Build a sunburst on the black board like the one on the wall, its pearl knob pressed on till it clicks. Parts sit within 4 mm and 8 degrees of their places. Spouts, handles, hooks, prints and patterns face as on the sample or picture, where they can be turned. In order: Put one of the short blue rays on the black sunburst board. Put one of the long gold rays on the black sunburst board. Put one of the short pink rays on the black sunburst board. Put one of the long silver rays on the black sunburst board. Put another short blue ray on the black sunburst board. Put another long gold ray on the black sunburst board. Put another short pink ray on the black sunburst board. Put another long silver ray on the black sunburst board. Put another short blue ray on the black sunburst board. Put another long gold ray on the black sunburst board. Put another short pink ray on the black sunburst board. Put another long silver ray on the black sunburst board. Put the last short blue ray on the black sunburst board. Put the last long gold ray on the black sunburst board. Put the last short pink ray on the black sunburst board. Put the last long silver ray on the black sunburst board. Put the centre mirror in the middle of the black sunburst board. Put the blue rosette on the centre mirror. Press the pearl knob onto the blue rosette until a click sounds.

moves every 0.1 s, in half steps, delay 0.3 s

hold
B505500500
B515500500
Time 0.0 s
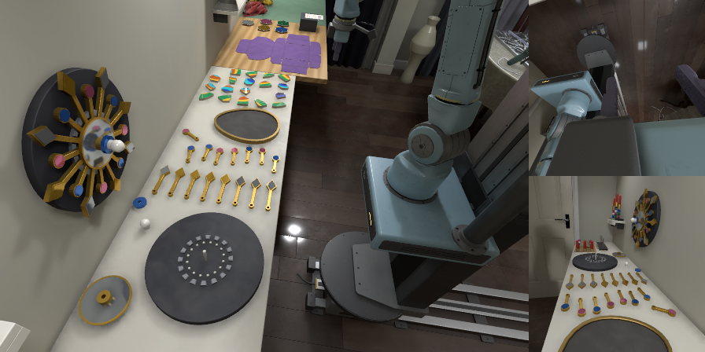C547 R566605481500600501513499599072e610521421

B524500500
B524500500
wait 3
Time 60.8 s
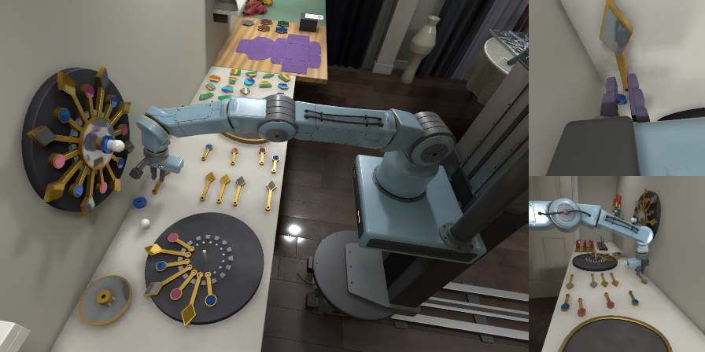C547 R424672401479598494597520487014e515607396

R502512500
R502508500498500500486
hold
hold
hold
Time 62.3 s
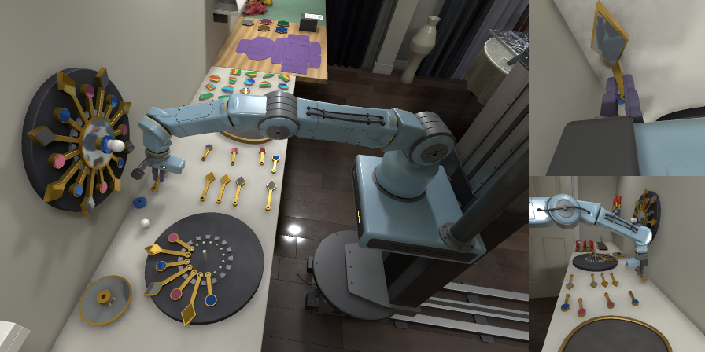C547 R426671400479598494597520487009e515602394

R585484470503484496500
R599488463503480495500
R611492457504478493500
R612494441504472491500
R603498431502466490500
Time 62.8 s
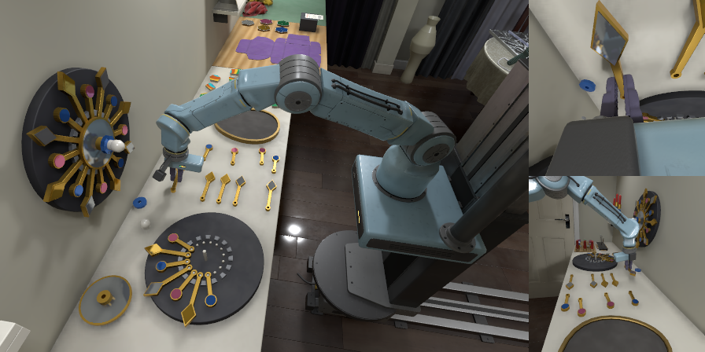C547 R444665394482598493598518498009e524576388

R575502409502460488500
R536502391502454488500
R488506387502456488500
R453508397500460490500
R443510419499470494500
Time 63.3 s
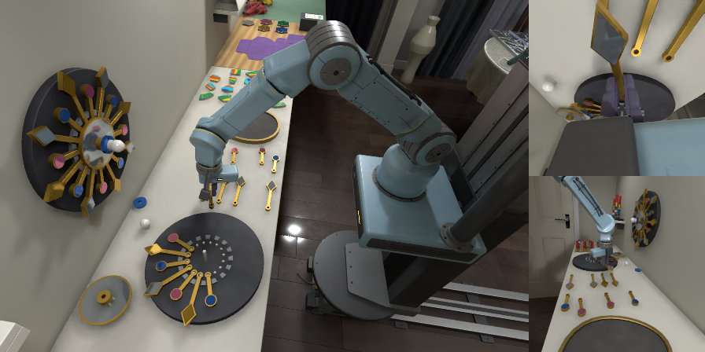C547 R470664376492599492596510527009e535559380

R452512444499478496500
R468512467500486498500
R481514482
R492510490500498500500
R496508497
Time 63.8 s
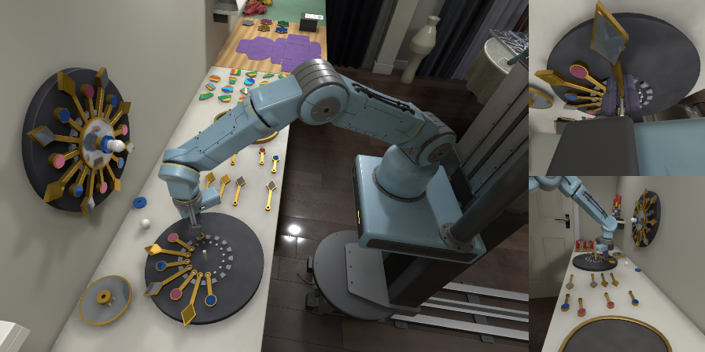C547 R461666352503600492582502557009e529574369

hold
hold
hold
R502504502496498501500
R502508502491496502500
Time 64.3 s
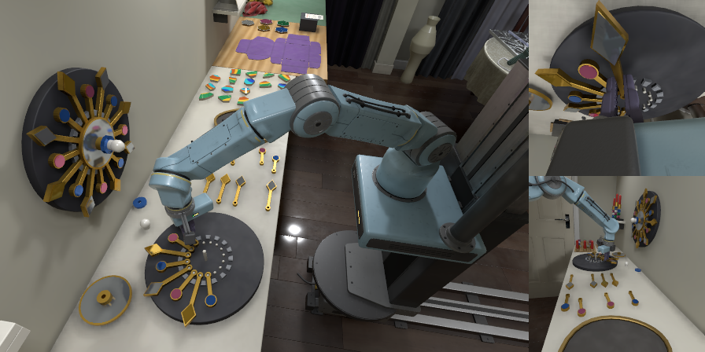C547 R458668350503600492580502559009e527579368

R502512502493496503500
R500516500
R500514500
R500510500
hold
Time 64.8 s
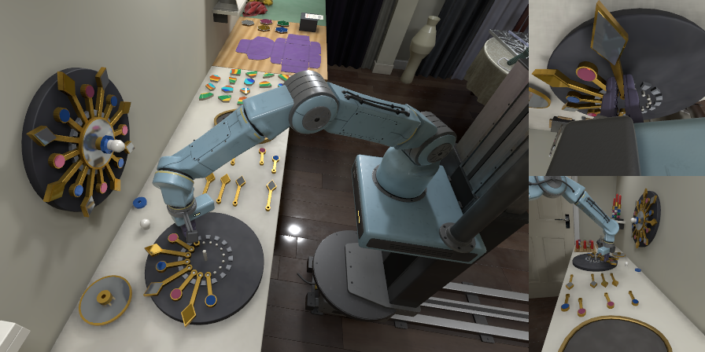C547 R459670350502599488579505561009e526578370

hold
R500504500500500500510
R500504500500500500506
hold
hold
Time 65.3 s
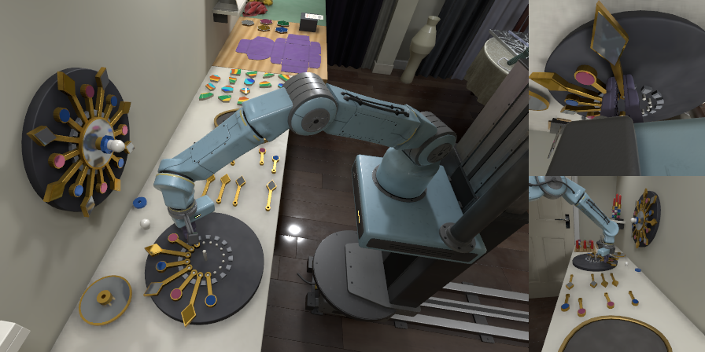C547 R459672350502599489579506561009e526579370

R500498500
R500490500
R498480500
R498472510500492500500
R499472526502480502503
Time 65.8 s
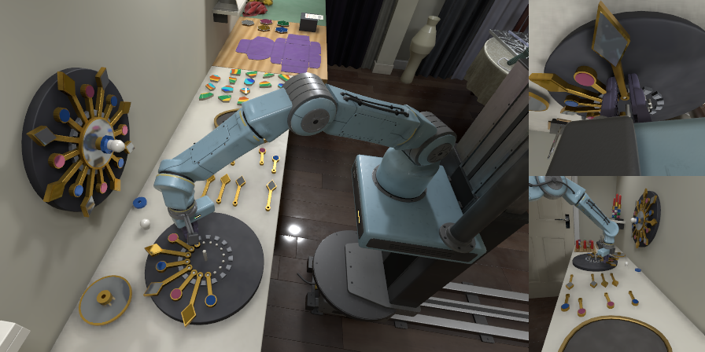C547 R459672350502599489579506561015e526579370

R501476557501460506500
R502486582501440506500
R502492600502428509500
R503496607502420509500
R503498609502418509500
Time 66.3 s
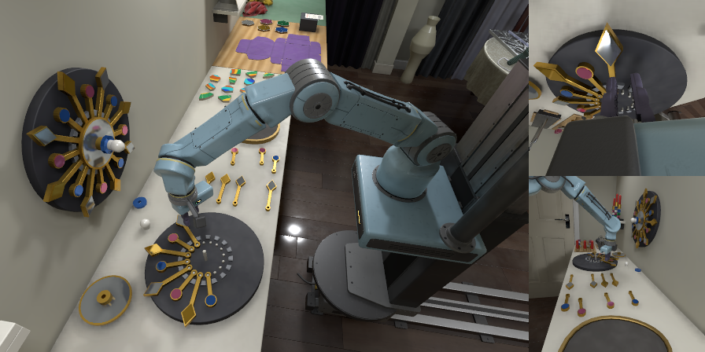C547 R459665358501599490564507577018e527574375

R503502611503418507500
R503500611505418507500
R503498611505418507500
R503500609503418507500
R503500609503418505500
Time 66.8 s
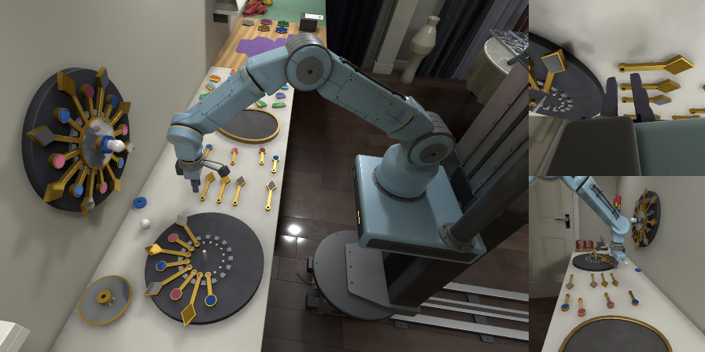C547 R459665388501600493493507600018e526570396

R503500611503418505500
R503502607504420503500
R503508609505420503500
R503516598504426503500
R502522574502444502500
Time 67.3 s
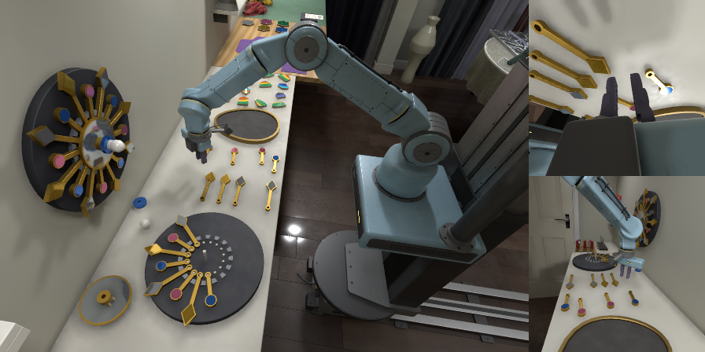C547 R460665417500600497425502567018e529570418

R502530553502460502500
R501528527502478500500
R500522510
R500512500
R500506498
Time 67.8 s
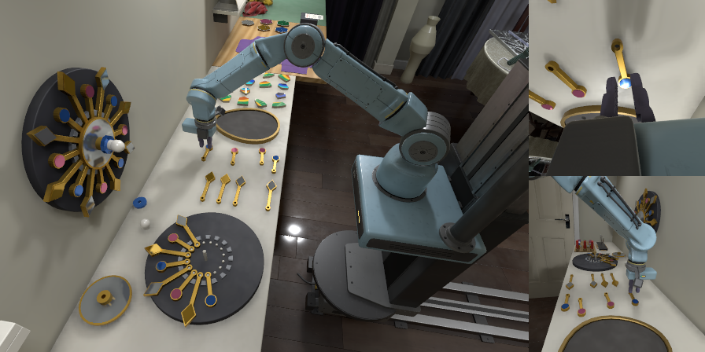C547 R461670438499600500402499519018e531576434

hold
hold
hold
R498508502
R498514502
R498520502
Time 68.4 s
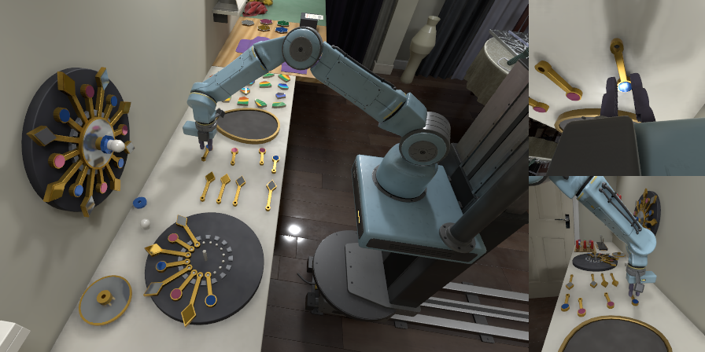C547 R461673438500600500402499518018e530578435

R498518500
R498514500
R500506500502500502482
R500502500
R500500500500500500500
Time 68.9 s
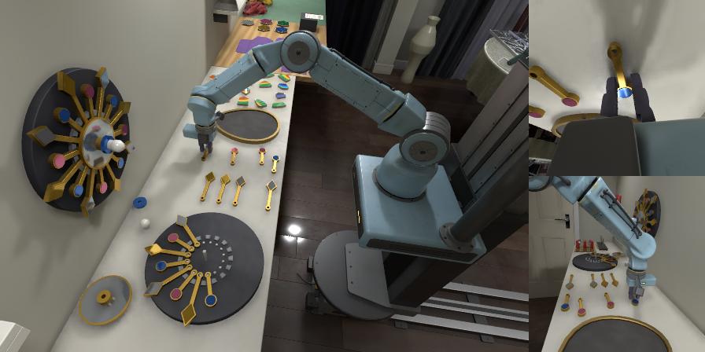C547 R460676439500600500402499518018e529581435

hold
hold
hold
R500498500
R500484500
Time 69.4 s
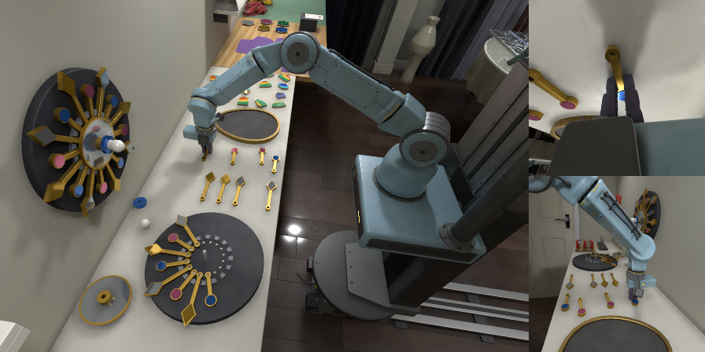C547 R460677439499600501402499518009e528581435

R499466494500498500500e510482502
R502448470500494500500
R506444440500492500500
R508456406500486500500
R511476382500482498500
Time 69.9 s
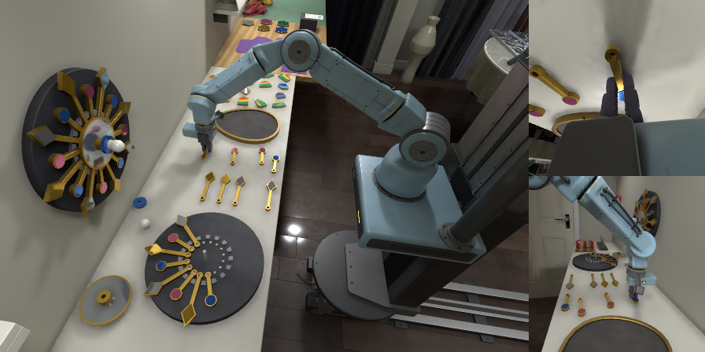C547 R460673438499600501402499518009e529579435

R513492372500482498500
R512496368500482500500
R514498370500480500500
R513500372500480500500
R513502372500482500500
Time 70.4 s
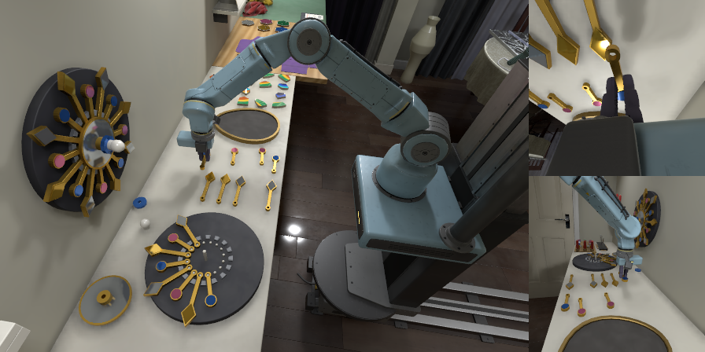C547 R463664413499600501400499505009e530569422

R513502372500482500500
R512502376500482500500
R511504384500482500500
R509510404500486500500
R508516430500490500500
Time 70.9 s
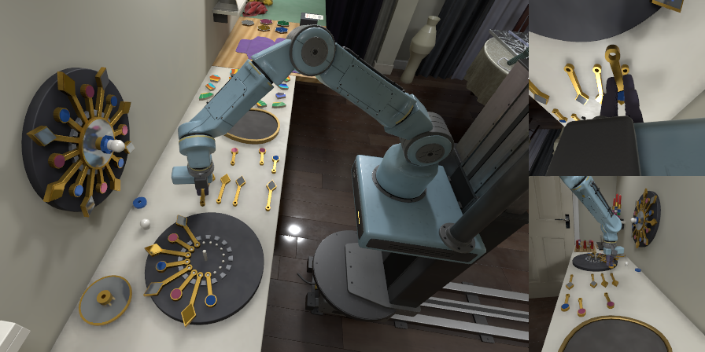C547 R466664377499600501401499487009e528567404

R504516460500494500500
R502516480
R501512496
R500506500
R500502500
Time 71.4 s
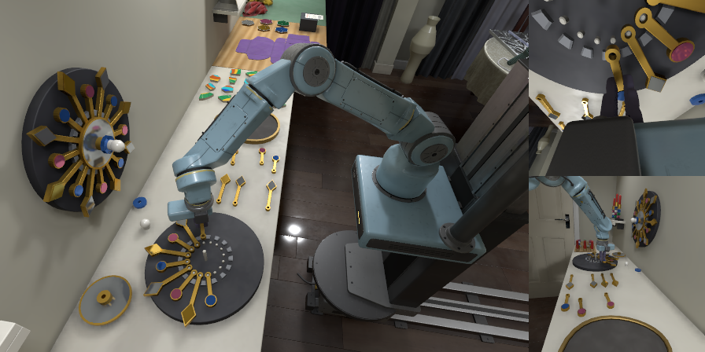C547 R468667355499600501403499475009e526571390

hold
hold
R500504500498500500500
R500510500
R500516500498500500500
R500518500
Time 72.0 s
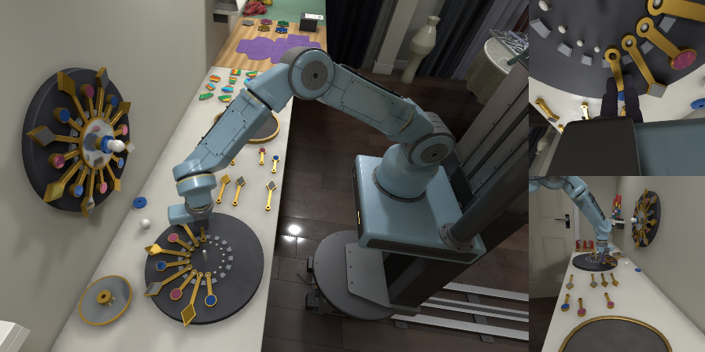C547 R468669354499600501403499475009e526572389

R500514500
R500508500
R500504500
hold
hold
